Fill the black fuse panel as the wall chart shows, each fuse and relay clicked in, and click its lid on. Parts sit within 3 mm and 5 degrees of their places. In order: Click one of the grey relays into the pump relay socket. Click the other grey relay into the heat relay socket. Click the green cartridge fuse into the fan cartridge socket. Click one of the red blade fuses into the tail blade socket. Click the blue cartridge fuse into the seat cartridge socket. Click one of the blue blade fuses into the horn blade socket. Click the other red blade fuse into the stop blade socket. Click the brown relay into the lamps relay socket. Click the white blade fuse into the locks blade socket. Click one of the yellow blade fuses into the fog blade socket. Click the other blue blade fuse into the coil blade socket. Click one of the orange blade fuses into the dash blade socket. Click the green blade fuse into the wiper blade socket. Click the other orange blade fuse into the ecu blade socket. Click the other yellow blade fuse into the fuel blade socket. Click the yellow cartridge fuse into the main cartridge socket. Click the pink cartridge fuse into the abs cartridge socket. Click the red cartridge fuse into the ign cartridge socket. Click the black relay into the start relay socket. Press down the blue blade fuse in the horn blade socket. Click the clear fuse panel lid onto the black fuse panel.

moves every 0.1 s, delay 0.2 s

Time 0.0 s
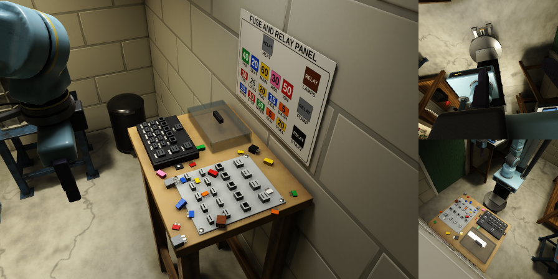C539 R444586344500600501539500408072e365515339

hold
B505500500
B518500500
B533500500
B542501500
B539501500
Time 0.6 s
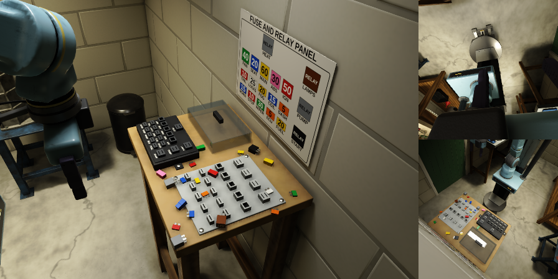C539 R448586345501600501539500408072e368515340

B526500500
hold
hold
hold
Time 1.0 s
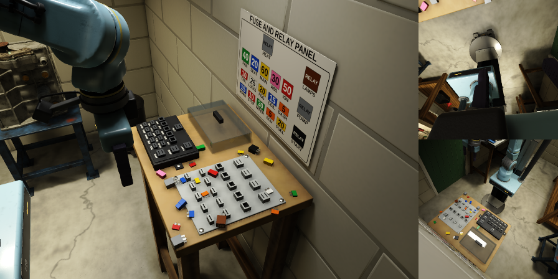C539 R462587351500600500539500408072e382515347

hold
hold
hold
hold
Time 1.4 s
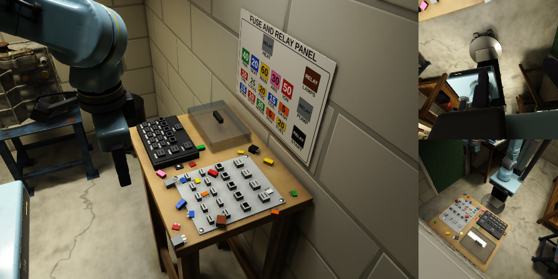C539 R461586351500600500539500408072e382515347

hold
R500500500500501500500
R500501502501503500500
R501502503503505499500
R501503505505508499500
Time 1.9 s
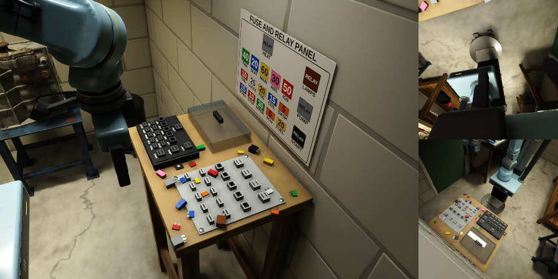C539 R461586351500600501538501407072e382515347

R501503506506511499500
R502504507507514499500
R503504509508517499500
R504504510510519499500
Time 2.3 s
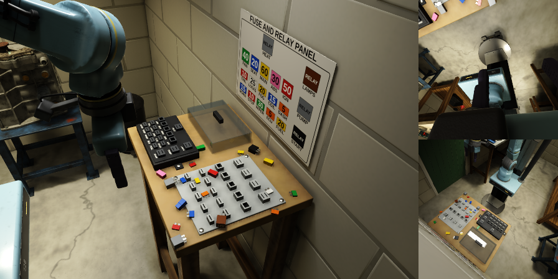C539 R461587353502600507527506404072e382515346

R504504510511521499500
R505504510512524500500e499500494
R506503511513527501500e499500493
R507502509514529501500
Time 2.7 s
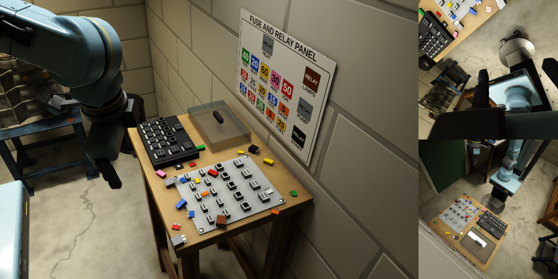C539 R463589358508597521495522403072e382515346

R508501510515530502500
R509501508516532503500
R511500506517532504500
R511499504518533505500e498499494
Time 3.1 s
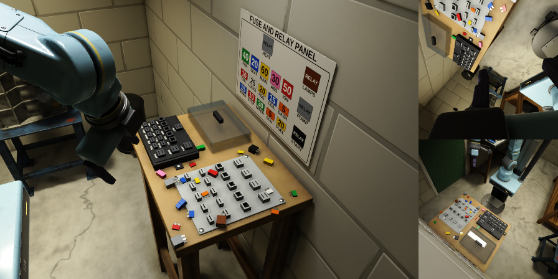C539 R466590362518591536454541421072e381515344

R511499502518534506500e498499494
R511499499518535507500e497499496
R511498498519534507500e497500497
R511499495519533507500e498500497
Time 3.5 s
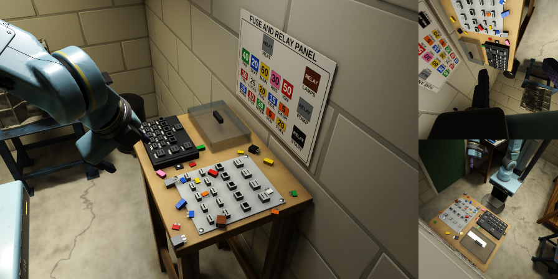C539 R471590363531583546424551460072e381515342

R511499493518532508500e498500497
R510499492518531508500e498500497
R508499490518530507500e497499498
R507500489517528507500e497499498
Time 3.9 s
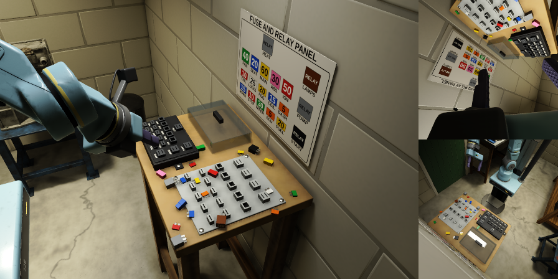C539 R476590361548573548412542523072e380515341

R506501489516525507500
R505502489515523506500
R504501490513521505500
R503501491511518505500
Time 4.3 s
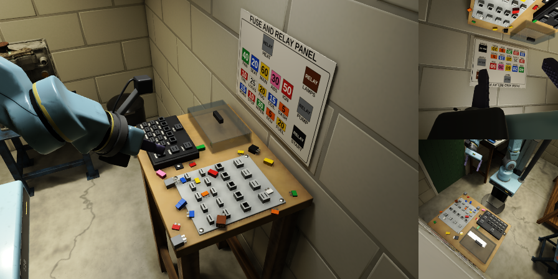C539 R479590357558568545425524561072e379515340

R503502491509515504500
R502502493508512503500
R501501495506508503500
R500501497504505502500
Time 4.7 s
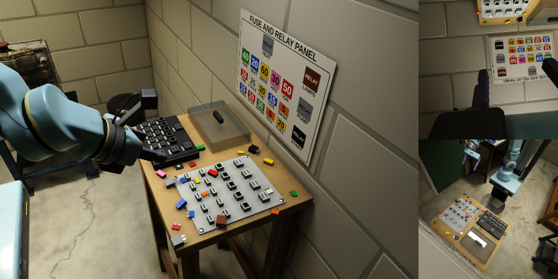C539 R480590353565565539444507583072e378514340

hold
R500500499500501500500
hold
R500500500
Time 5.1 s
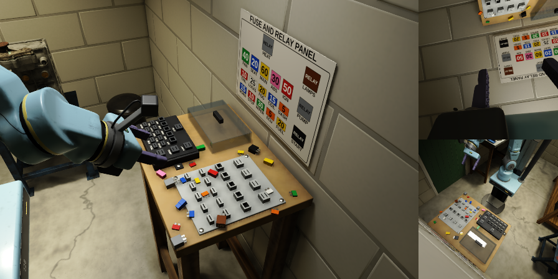C539 R481591351567564537452500587072e378514340

hold
R500501500
R500505500e500506497
R500512500e499512497
R500518500e499518499
R500522501e501521500
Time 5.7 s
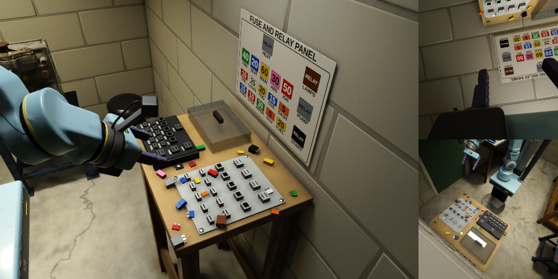C539 R481592351567564537452500588072e378515340

R500526500e503522499
R500526500e503521499
R500521500e500520500
R500519500e499520500
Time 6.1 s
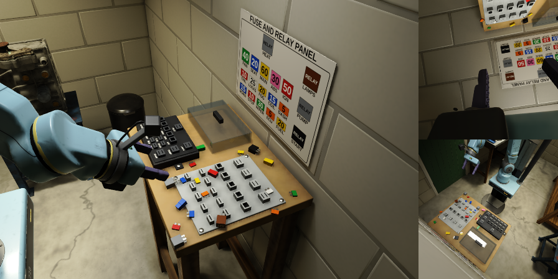C539 R481600351567564537452500588072e379524339

R500519500e499520500
R500520500e500520500
R500520500e500520500
R500519500e500520500
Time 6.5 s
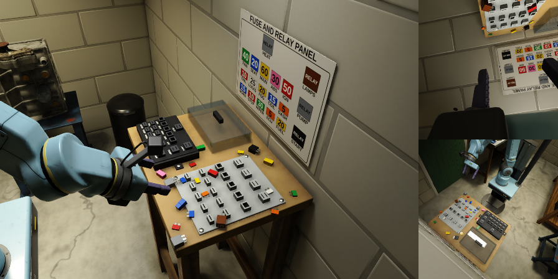C539 R481611351567564537452500588072e379533339

R500520500e500520500
R500520500e500520500
R500519500e500520500
R500520500e500520500
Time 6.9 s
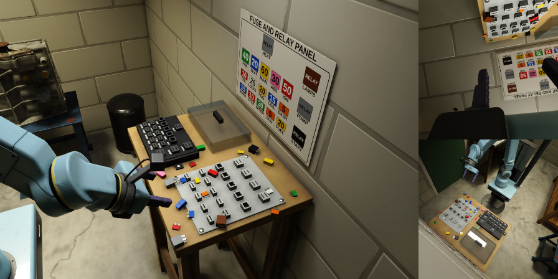C539 R481619351567564537452500588072e379541339

R500519500e499520501
R500520500e499521501
R500519500e498521501
R500515500e497520501
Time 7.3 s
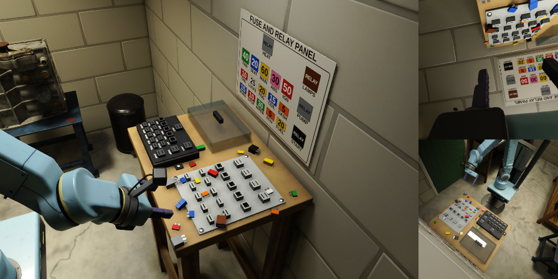C539 R481627351567564537452500588072e379550339

R500509500e497514501
hold
hold
R501502500
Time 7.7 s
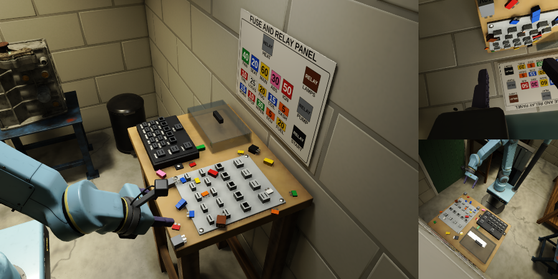C539 R481634351567564537452500588072e378558340

R504508500
R509515499
R511527499
R510535499500500499461
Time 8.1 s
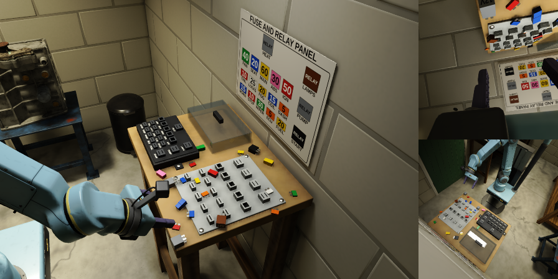C539 R481636351567564537452500588072e379558339

R506532500
R502521499
R500510500
R500503500
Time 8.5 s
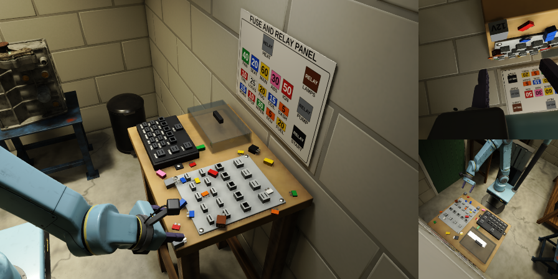C539 R485648351568564537452500588064e390561334

hold
hold
hold
hold
R498506503500501500497
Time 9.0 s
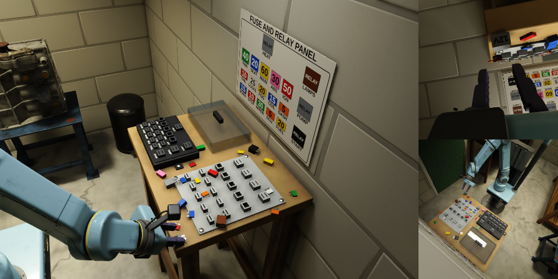C539 R485651351568564537452500588033e392562333

R496512507500502500500
R497514506
R499513502
R500512500
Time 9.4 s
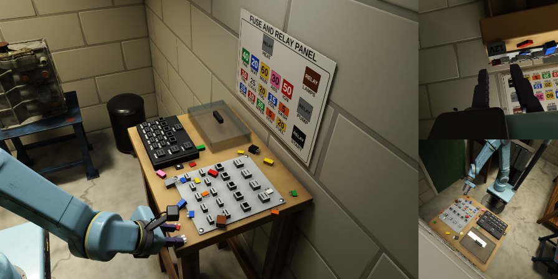C539 R485653352568564536453500588030e393562334

R500511500
R500510500
R500508500
R499505501
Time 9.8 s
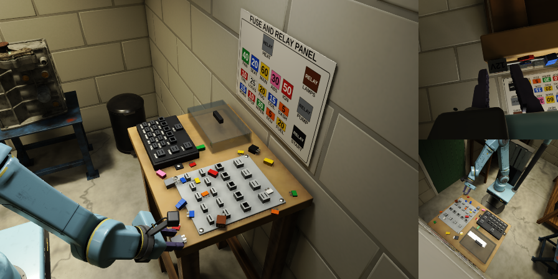C539 R484659353568564536453500589030e397564333

R499502502
R499501502
hold
hold
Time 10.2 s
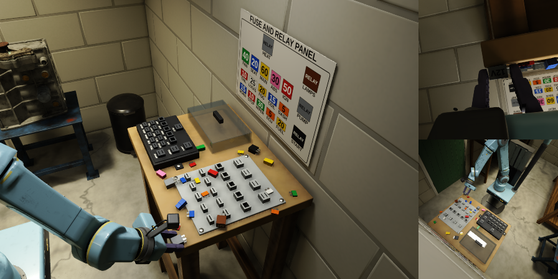C539 R484660353568564536454500589030e399564334

R499501501500500501471
hold
hold
hold
hold
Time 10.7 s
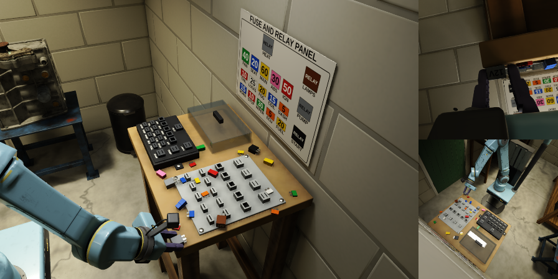C539 R484660353568564536454500589023e398564334

hold
hold
hold
R501494499
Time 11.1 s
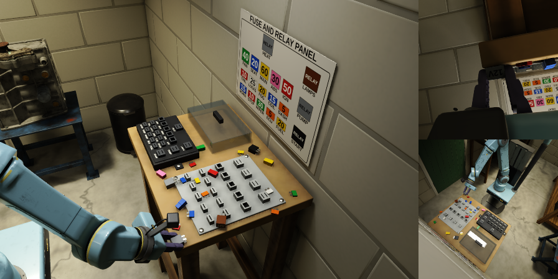C539 R484660353568564536453500589022e398564334

R500487500499499500500
R499486503495495500500e487496497
R499488506491492501500e489496497
R499490506488490502500
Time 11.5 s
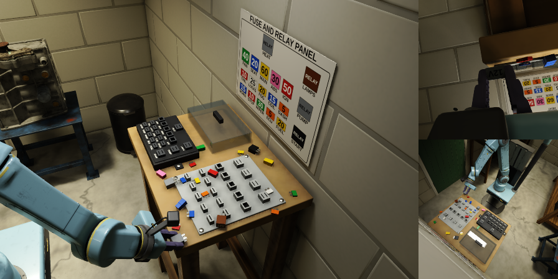C539 R484658353568564536453500588022e396564334

R498490509487489501500
R498492511487488501500e494497514
R498493513487486501500e496497519
R497494514487486502500e496498520
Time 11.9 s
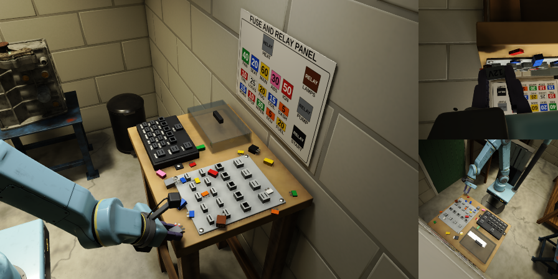C539 R483653356562571534441513580022e392562334

R496493516486484501500e496498518
R495493521483480501500e497499516
R496493524482478501500
R496493529481474500500
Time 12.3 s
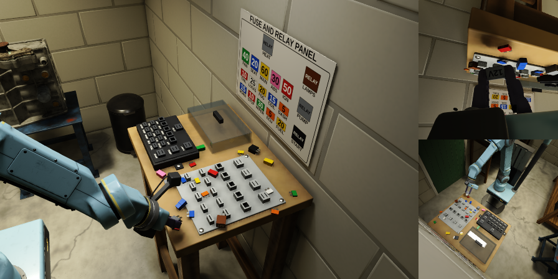C539 R482650362553579532425526561022e390561342

R494493534480470499500
R494493537480467498500
R494493538481466497500
R495494539483466495500
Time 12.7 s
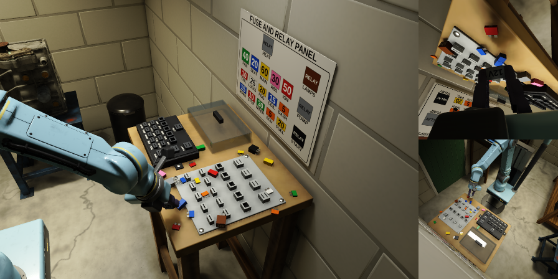C539 R480647375542587526409538519022e390561348

R495494540484465494500
R495494540485465493500
R495495541486465492500
R495496541486466490500
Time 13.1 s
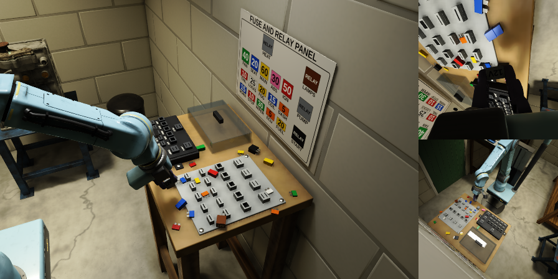C539 R478644392535591522417541462022e392562353

R496496540487466489500
R496496540487466487500
R497497539487467485500
R497497538486468483500
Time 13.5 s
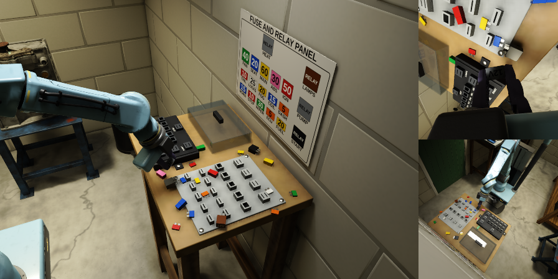C539 R476642409537590522455538419022e394563358

R498498536486469481500
R498499531486471481500
R498500525486475481500
R499503516490482484500
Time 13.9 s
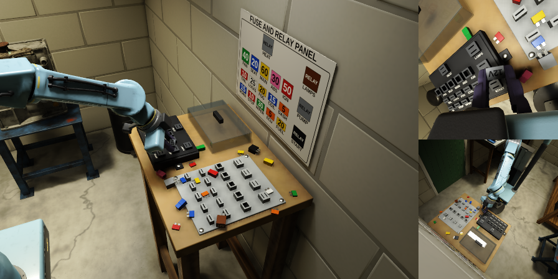C539 R475641424546586523502525403022e395565365

R500508508494489490500
R501507501497495496500
hold
hold
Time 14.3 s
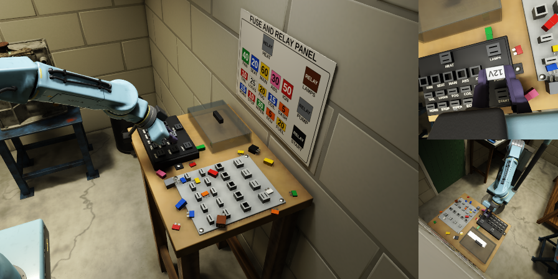C539 R474642434559576526539502408022e393565370

R500500500
hold
R499503500
R499507500
R499508500
R500508499
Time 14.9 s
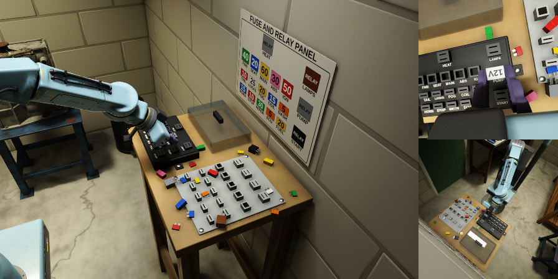C539 R474643433559576526540501408022e393565370

R500507499
R500506500
R500505500
R499506500
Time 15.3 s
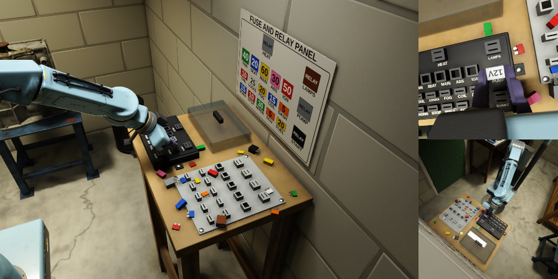C539 R474647433559576526540501408022e394566372

R500506500500500500500
hold
hold
R500508500
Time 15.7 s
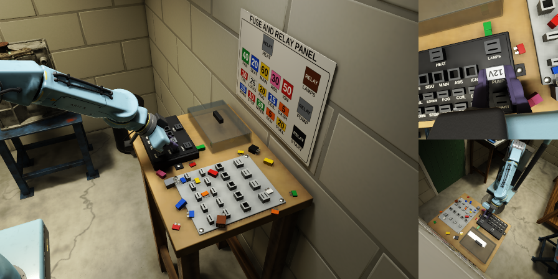C539 R474648433560576526540501408022e393566373

R500511500
R500515500499500502500e508504502
R500517500499500503500
R500520500499500504500
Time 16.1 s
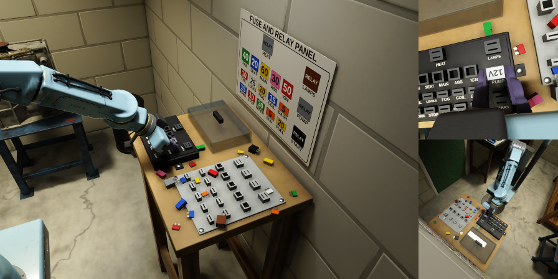C539 R474648433561575527540500408022e393566374

R500522500
R500521500499501505500
hold
R500514500499501503500
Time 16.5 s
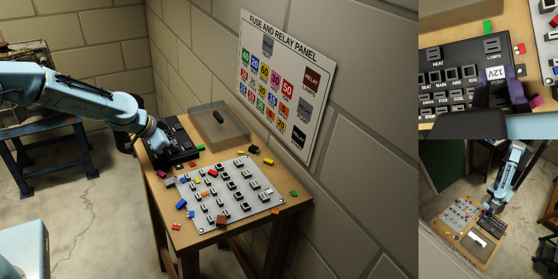C539 R474650433561575527540500408022e394567374

R500509500
R500505500499501502500
R500502500500500501500
hold
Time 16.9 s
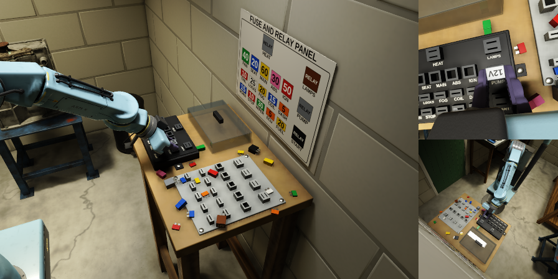C539 R474650433560575526540500408022e394567373

hold
R500500500500500500500
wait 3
R500500500500500500510
R500500500500500500505
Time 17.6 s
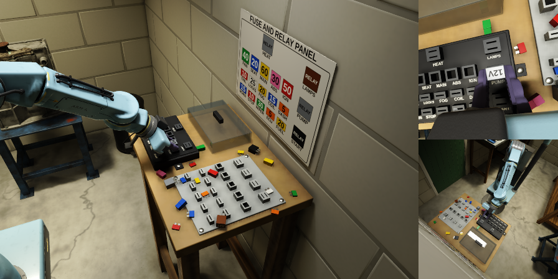C539 R474650433560576526540500408022e394567373

hold
hold
hold
hold
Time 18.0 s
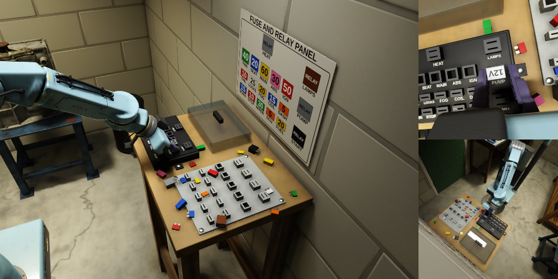C539 R474650433560576526540500408027e394567373

R493488497
R487478495499499501500
R488481494493493501500
R495493495486486502500
R499498493482481502506
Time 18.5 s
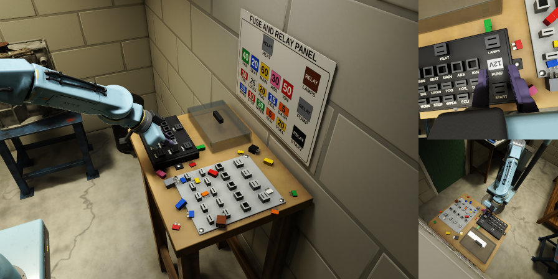C539 R471644432559576526542499409027e391565369

R500499490482478502500
R499500489481476502500
R500500487481474501500
R501501485481471501500
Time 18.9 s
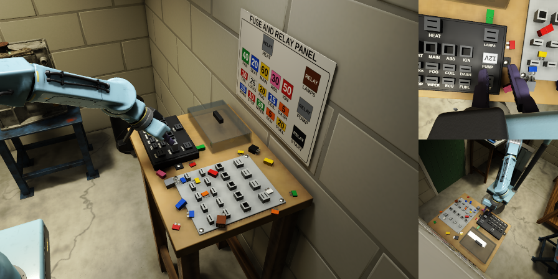C539 R470643428550584521566479428027e394564365

R502501483480468501500e511502486
R502501482480465499500
R502501482482463498500
R502502481482461497500
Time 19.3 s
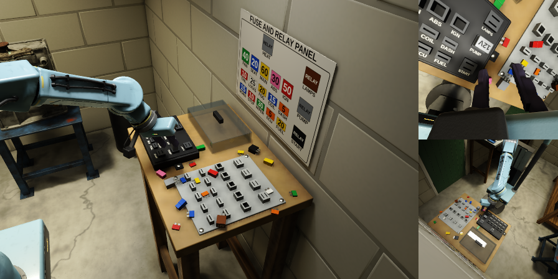C539 R470643423541590516587466465033e398565360

R503503480482460495500
R504503480483459493500
R504503480484460492500
R504503481485461490500
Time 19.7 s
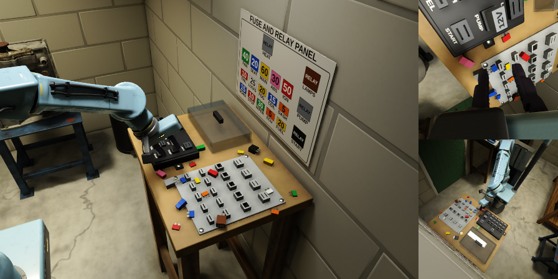C539 R471644413538592514585460535033e400565354

R504503482485461488500
R505504482485461486500
R505505483485463484500
R505506484484464481500
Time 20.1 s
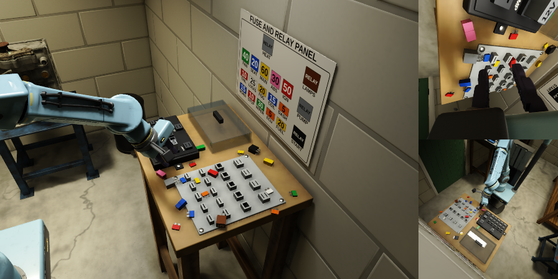C539 R473645406543589516549463579033e398564348

R504505486485468481500e492497493
R503505491489478486500e495499496
R503504494493486490500e495499503
R502504498495489492500
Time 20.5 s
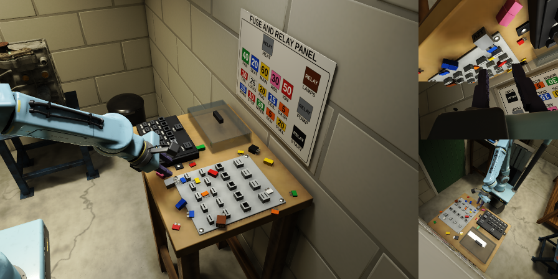C539 R475647399556580522492479597033e394562344

R502503496495490492500
R501504496494491493500
R500504498495493494500
R501506499497494495500
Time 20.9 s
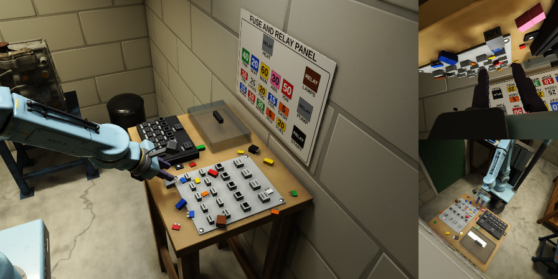C539 R476649397562574526470492595033e392562346

R501507500498495496500
R501505500498497497500
R500502500
hold
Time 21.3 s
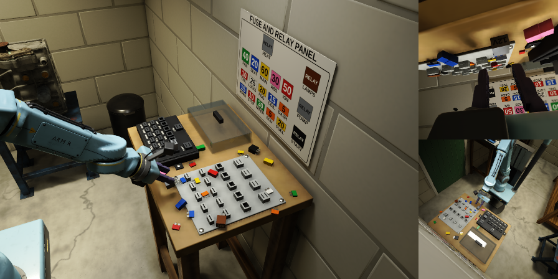C539 R476652397565571527462499592033e392562347

hold
R500504501501499498497
R499507504502497496500
R499508505503496495500
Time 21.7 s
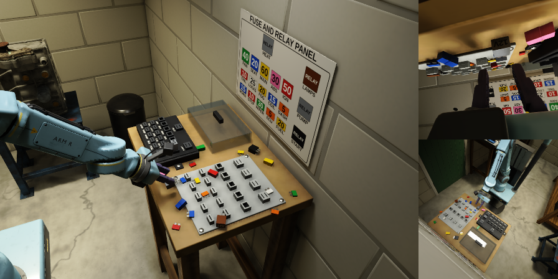C539 R476652397566570527461500592033e393562347

R498508506503496495500e520509480
R499509504502498497500e519509485
R500511501e516507493
R500511501e513506497
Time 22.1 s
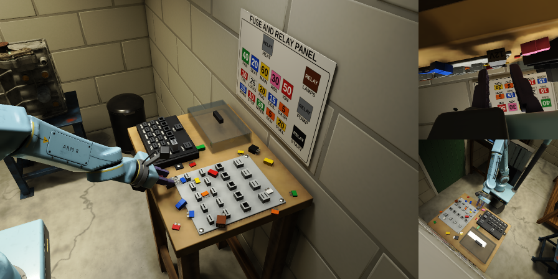C539 R475656399569565533457499590030e400565340

R500511500
R499508500
R499505500
R499502502
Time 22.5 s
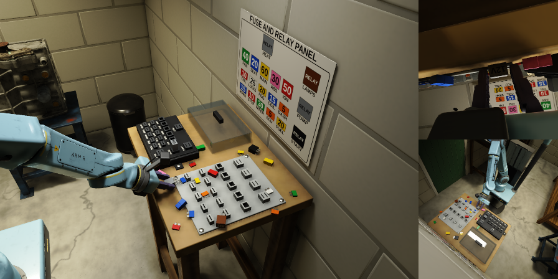C539 R475660399569564534457499590030e406568337

hold
R499502503500500500470
hold
hold
